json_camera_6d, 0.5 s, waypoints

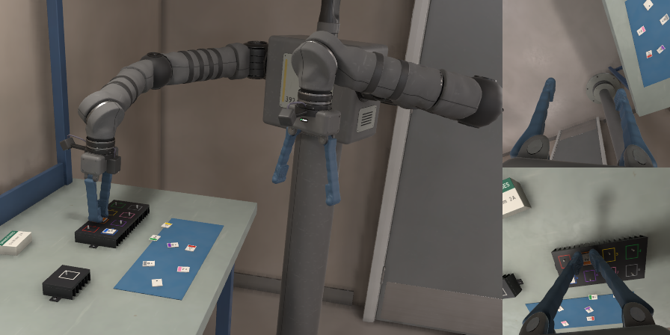R -366 111 1179, -13 93 33, 19 -31 93, 14. L 106 40 971, -7 94 32, -69 -28 67, 124. Camera 1404, 6 -94 -32
{"right": {"position": [-0.366, 0.111, 1.179], "rotation": [-0.974, -0.185, 0.134, 0.187, -0.308, 0.933], "gripper": 0.014}, "left": {"position": [0.106, 0.040, 0.971], "rotation": [-0.719, 0.181, -0.671, -0.692, -0.277, 0.666], "gripper": 0.124}}

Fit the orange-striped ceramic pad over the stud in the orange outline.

{"right": {"position": [-0.366, 0.114, 1.180], "rotation": [-0.974, -0.185, 0.134, 0.187, -0.308, 0.933], "gripper": 0.026}, "left": {"position": [0.106, 0.040, 0.971], "rotation": [-0.718, 0.181, -0.672, -0.693, -0.277, 0.666], "gripper": 0.124}}
